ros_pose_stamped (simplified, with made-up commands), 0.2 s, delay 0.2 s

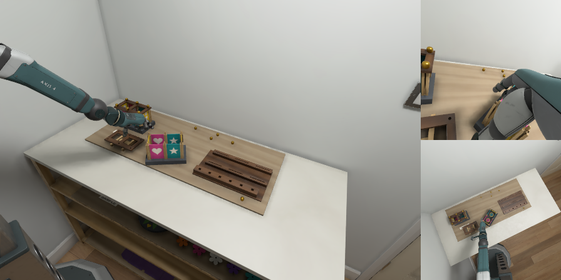R 80 -613 129, 27 -21 -94, -38 -92 10, 72, tips 15 -12 123, 15 106 124, 6 43 74. Base. Camera -688 -236 724, 53 -58 -62, -71 -70 4
pose: {position: {x: 0.0796, y: -0.6131, z: 0.1287}, orientation: {x: 0.968, y: -0.181, z: 0.155, w: 0.081}}
gripper: {position: 0.0716}
thumb: {thumb_x: 0.0154, thumb_y: -0.0120, thumb_z: 0.1231}
index: {index_x: 0.0154, index_y: 0.1057, index_z: 0.1237}
middle: {middle_x: 0.0064, middle_y: 0.0435, middle_z: 0.0745}
base: {forward: 0.0000, left: 0.0000, turn_left: 0.000}

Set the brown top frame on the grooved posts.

pose: {position: {x: 0.1238, y: -0.6040, z: 0.1123}, orientation: {x: 0.994, y: -0.058, z: 0.077, w: 0.047}}
gripper: {position: 0.0718}
thumb: {thumb_x: 0.0155, thumb_y: -0.0121, thumb_z: 0.1233}
index: {index_x: 0.0158, index_y: 0.1059, index_z: 0.1242}
middle: {middle_x: 0.0065, middle_y: 0.0433, middle_z: 0.0748}
